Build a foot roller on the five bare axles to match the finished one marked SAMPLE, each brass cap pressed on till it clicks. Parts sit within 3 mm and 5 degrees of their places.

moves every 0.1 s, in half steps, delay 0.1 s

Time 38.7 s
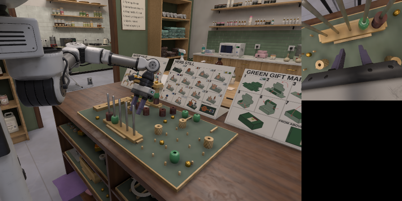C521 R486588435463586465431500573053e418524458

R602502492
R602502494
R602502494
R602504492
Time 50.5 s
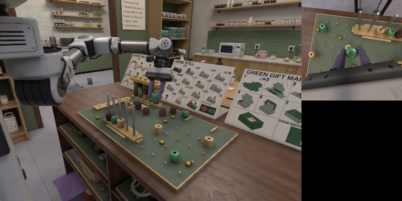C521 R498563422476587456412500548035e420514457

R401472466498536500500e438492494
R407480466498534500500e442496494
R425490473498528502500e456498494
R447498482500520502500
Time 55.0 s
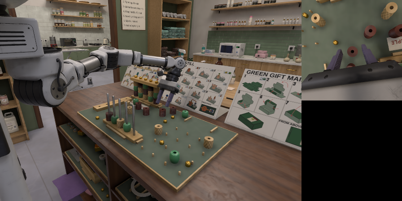C521 R515589462464586465431501572056e450527454

hold
R500518496
R500538494
R500550494
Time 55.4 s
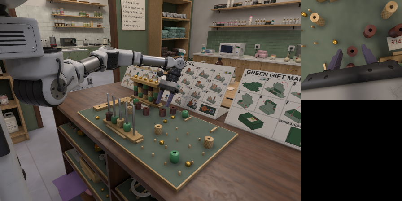C521 R515591461464587465431500572056e450529455

R500548496500502502466
R500532500
R500518500
hold
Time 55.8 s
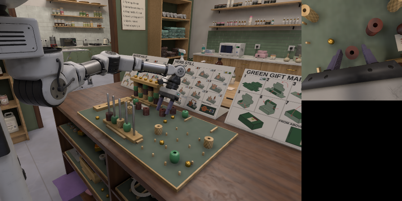C521 R515600461463586465431500573046e451533455

hold
hold
hold
hold
R500478498
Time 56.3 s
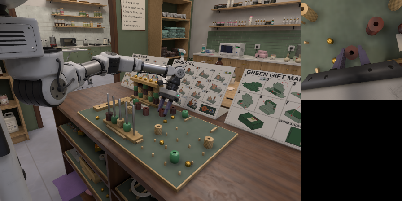C521 R515600461463586466431500573034e451533455

R496454494
R481436471
R468430445
R459430430
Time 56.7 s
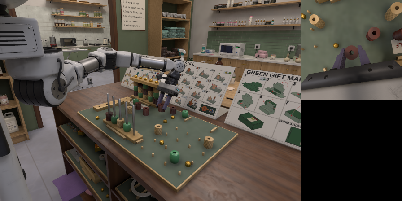C521 R511588454463587466432499573034e445525456

R457432424498498500500e440448504
R455434422e442448500
R453436422498500500500e446450496
R451440420
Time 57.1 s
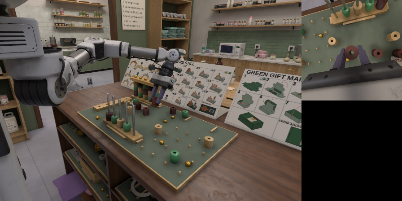C521 R501574438464587466431500573034e432514456

R451442418
R451446416
R451450414
R450460412e461462486
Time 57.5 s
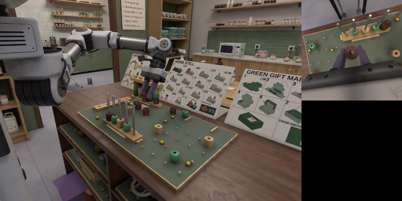C521 R490562420464587466431500573034e422506454

R449470414
R459482430e474496497
R472494451e486526509
R487500475e494526510
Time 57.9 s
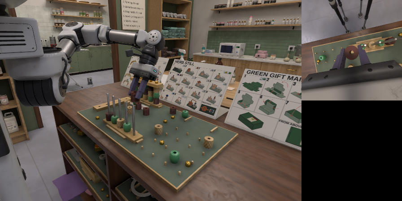C521 R481558405463587466431499573034e416504453

R496500492
hold
hold
R500512500
R498524500
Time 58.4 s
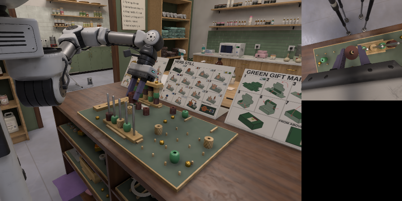C521 R481559404463586466431500573034e416506454

R498532500
R500540500
R500558500
R500576500e508532510
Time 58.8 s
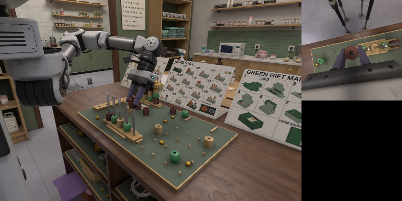C521 R480567404463586466431500573034e417511456

R500584500e508534510
R500584500e510538510
R500582500e512538508
R500574500
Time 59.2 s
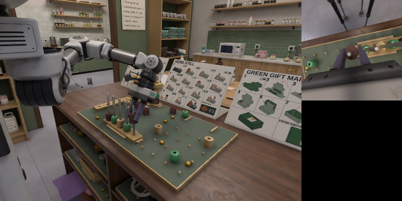C521 R480585404463586465431500573034e420519458

R500554500
R500534500500500498510
R500516500500500498505
hold
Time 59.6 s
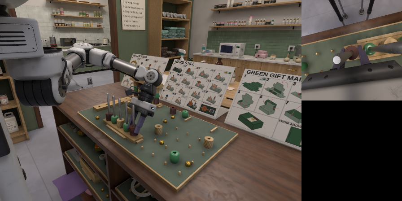C521 R481595404464586465431500573034e420524459

hold
R500500500
hold
hold
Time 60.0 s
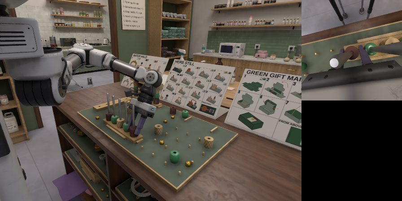C521 R481595404464587465431500573039e420524459

hold
R512486510
R525474523
R541466538500494502500
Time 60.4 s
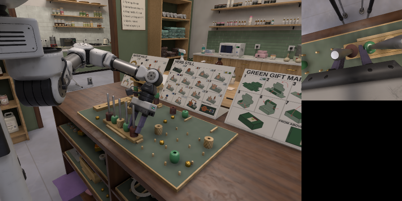C521 R483593407464587465431501573039e421523458

R552466546500486502500
R560480550500478500500
R566494553500470500517
R568500555502464500500e524502499
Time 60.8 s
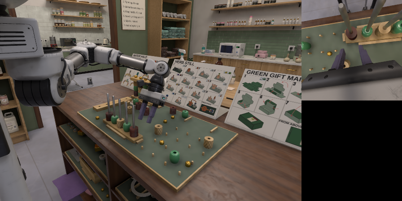C521 R496588417469586460421500561039e426523458

R568502555502464500500e524502499
R568502553500464498500e528508499
R570504553500464498500e528510499
R570502555500464500500e532510497
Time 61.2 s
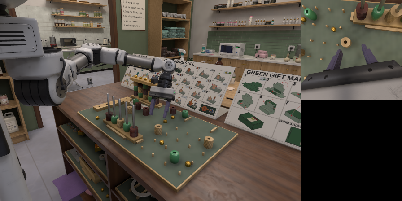C521 R511588429481586453407500537056e432524458

R570502555500464500500e536508495
R570502555502464500500
R570502555502464498500
R568502555500464498500
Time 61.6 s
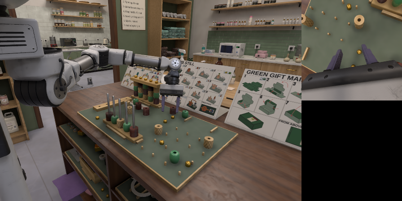C521 R526588441494586450401500511056e441526457

R568502557500464500500
R568502555502464500500
R566504551502466500500
R552502542502474498500
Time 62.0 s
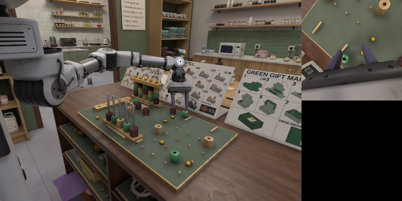C521 R541589453507586450401499485056e451529454

R535502529502482498500
R517500515
R506500504500496500500
hold
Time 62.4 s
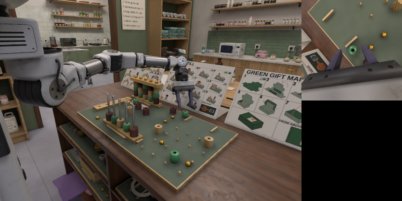C521 R546589457512586451403500477056e455530453

hold
R498520494
R498538490
R500548492
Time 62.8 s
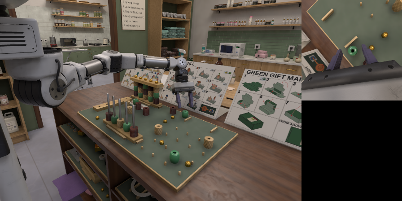C521 R546593456512586451403500476056e454532454

R500544496500500500466
R500534498
R500518500
hold
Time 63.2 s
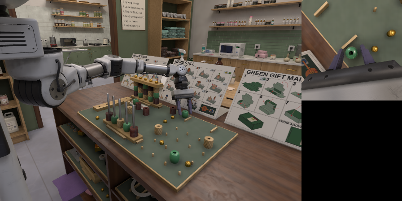C521 R546600455512586451403500476034e454536454

R500502500
hold
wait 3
R498482500e498480500
R494460500500502500500e494472502
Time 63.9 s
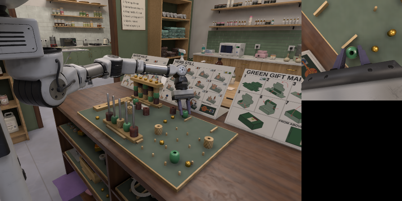C521 R546599455512586451403500476034e454535454

R468440495500510500500e472466509
R436436489500520500500e445458514
R416438489500526500500
R408442488500528500500
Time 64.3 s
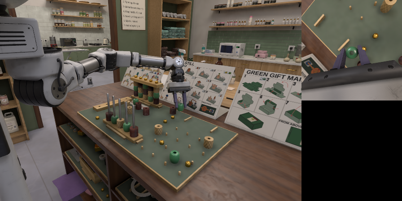C521 R534586453506587451401500489034e444526456

R406446486498528500500
R402450486498530502500
R402452486498530502500
R400456486498530502500
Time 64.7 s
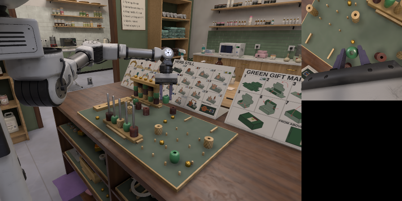C521 R513575450495587450400500510034e428520458

R398458486500530502500e428468495
R398460486500530500500e428468491
R398462486498532500500e428470487
R398464486498532502500e429478485
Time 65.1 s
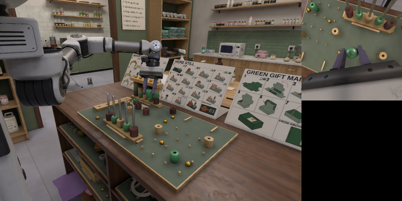C521 R492567447484587453405500532034e412513456

R396466486500532502500e427482483
R396470486500532502500e425484479
R394472488498532502500e425486475
R394476488498532502500e423488471
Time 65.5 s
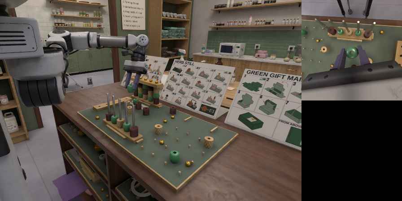C521 R469561445473587458415500553034e396510451

R394482488500532500500
R400490488500530500500
R420496491498524502500e443488468
R446498494498518502500e465468469
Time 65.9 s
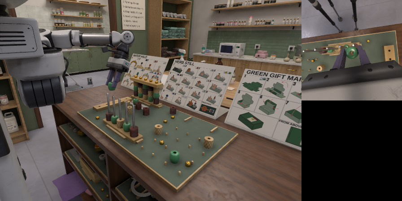C521 R449558442465587464428500570034e381508444

R472498497e483472479
hold
hold
hold
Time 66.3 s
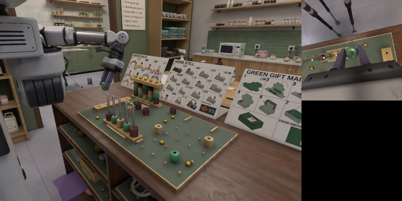C521 R445558442464586465431500572034e379505442

R506502494
R512502488
R513504486
R510506490
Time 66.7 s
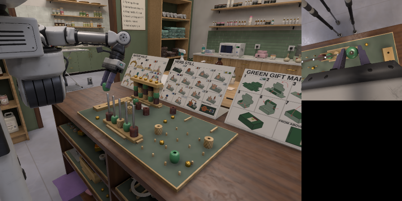C521 R447559440464586465431500572034e380505442

R504512496
R502522498
R500532500
R500542500
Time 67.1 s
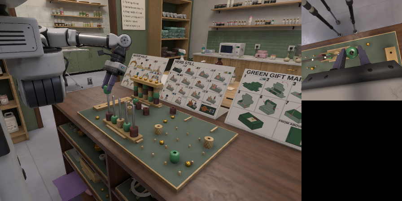C521 R448563439464586465431500572034e380507444

R500560500e500522508
R500576500
R500578500
R500570500
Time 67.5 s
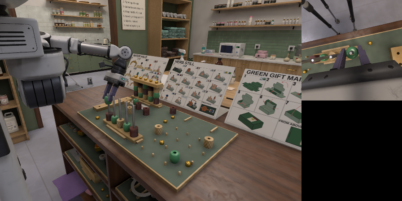C521 R448578439463586465431500572034e381514446

R500552500
R500532500502500500514
R500516500
hold
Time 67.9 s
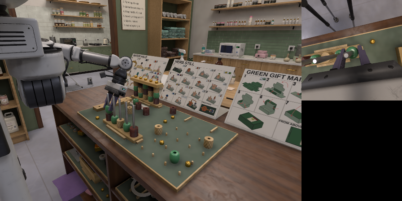C521 R448586439463586465431500572034e381519448

hold
hold
hold
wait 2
R512486510
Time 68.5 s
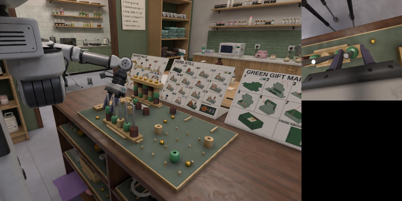C521 R448586439463586466431500572048e381519448

R525474523
R537470538500498500500
R542474550500496500508
R547498564500490500500e549500520
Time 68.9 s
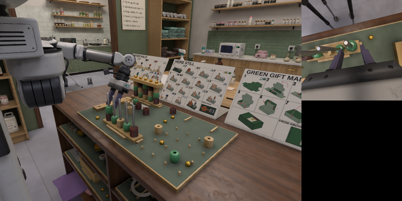C521 R454581445464586465430500572048e388517451

R551522574500486500500e557496520
R551534580500484500500e565498521
R549534578502484500500e563512521
R540528560502486500500e547520516
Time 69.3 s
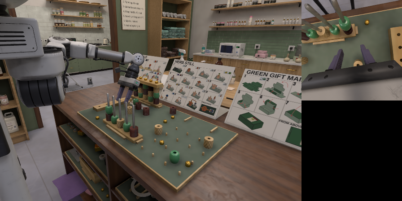C521 R465585461468586461423500564056e402518455

R526518541502492500500e532516509
R511510520502496498500e516506505
R504504506e504504502
R500500500500500500500
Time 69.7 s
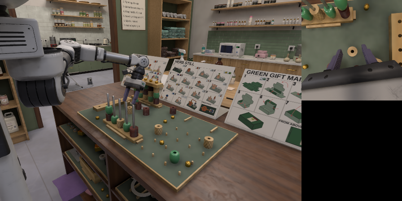C521 R470589469470587460420500560056e406521457

hold
hold
R498518498
R498538494
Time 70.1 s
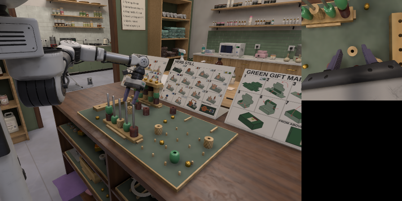C521 R470589469470586460420500560056e406522457

R498548494
R500546498500500500466
R500532500
R500518500
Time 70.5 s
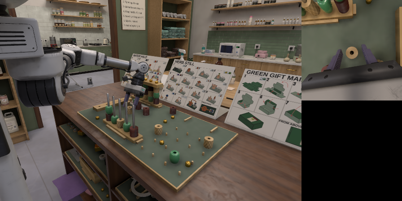C521 R470599468470586460420500560056e406527458

R500508500
hold
hold
hold
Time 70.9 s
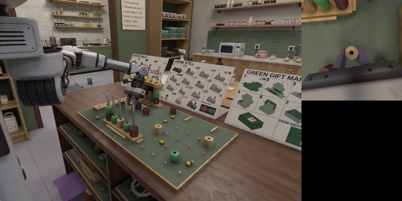C521 R470600468470586460420500560034e406527458

hold
R500482500
R498462496
R493440478500502500500
R486426457500506500500e473448485
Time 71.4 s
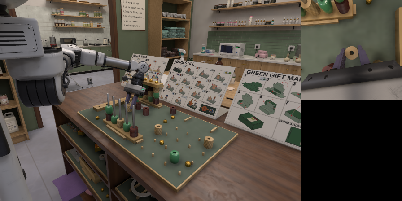C521 R469593466470587460420500560034e404523457

R480422445500508500500e469442481
R480422441498508500500
R480422441498508500500
R478422441498506500500
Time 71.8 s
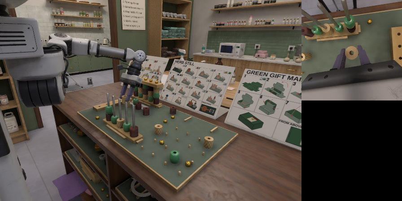C521 R465576454468587463424500565034e397511452

R478424439498508500500
R479426437498508500500e475450471
R477436431498508502500
R475450429498510502500
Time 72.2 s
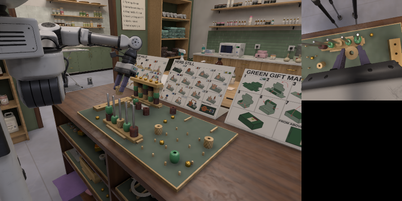C521 R460561440465587464428500569034e391501446

R478476441498508500500
R486498459498504500500
R493506480498502500500
R498502494
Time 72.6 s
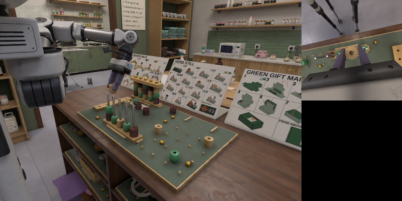C521 R456558430464586465431500572034e387499444

hold
hold
R500512500e502498500
R500524502
R500534502
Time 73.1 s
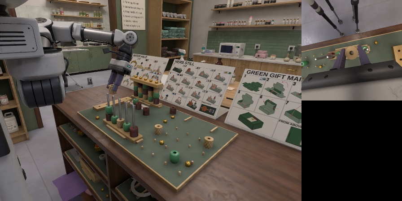C521 R456560430463586465431500572034e388500444

R500542500
R500558500
R500574500e507532516
R500582500e509534516
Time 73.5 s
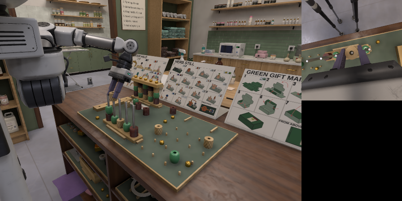C521 R456571430464586465431500572034e388506447

R502576500
R500556500
R500536500502500500510
R500518500502500500505
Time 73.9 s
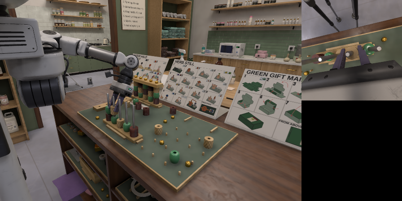C521 R456585431464586465431500572034e390512450

hold
hold
hold
hold
